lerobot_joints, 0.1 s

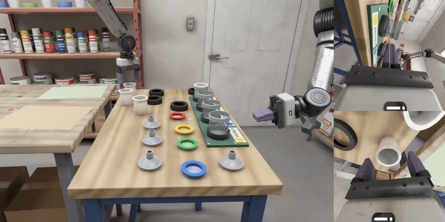R joints -48 60 -61 94 -43 -33 75, -187 -411 953, 0 0 -100, 62 -78 0, 82. L joints -2 22 -47 66 122 -52 -40, 237 54 932, 0 -97 -25, 0 -25 97, 0. Torso joints 708. Base. Camera 870 -251 1210, -93 2 -37, 2 100 0
{"right_j1.pos": -48.1, "right_j2.pos": 59.8, "right_j3.pos": -60.6, "right_j4.pos": 93.6, "right_j5.pos": -43.2, "right_j6.pos": -32.5, "right_j7.pos": 74.6, "right_grip.pos": 87, "left_j1.pos": -1.9, "left_j2.pos": 21.9, "left_j3.pos": -46.8, "left_j4.pos": 65.8, "left_j5.pos": 121.7, "left_j6.pos": -52.1, "left_j7.pos": -40.1, "left_grip.pos": 0, "t1.pos": 708.3, "forward.pos": 0.0, "left.pos": 0.0, "turn_left.pos": 0.0}

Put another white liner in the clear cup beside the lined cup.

{"right_j1.pos": -45.5, "right_j2.pos": 58.5, "right_j3.pos": -62.3, "right_j4.pos": 90.6, "right_j5.pos": -43.2, "right_j6.pos": -30.8, "right_j7.pos": 75.3, "right_grip.pos": 63, "left_j1.pos": -1.9, "left_j2.pos": 21.8, "left_j3.pos": -46.7, "left_j4.pos": 65.6, "left_j5.pos": 121.8, "left_j6.pos": -52.2, "left_j7.pos": -40.2, "left_grip.pos": 0, "t1.pos": 709.1, "forward.pos": -0.1, "left.pos": 0.1, "turn_left.pos": 0.0}
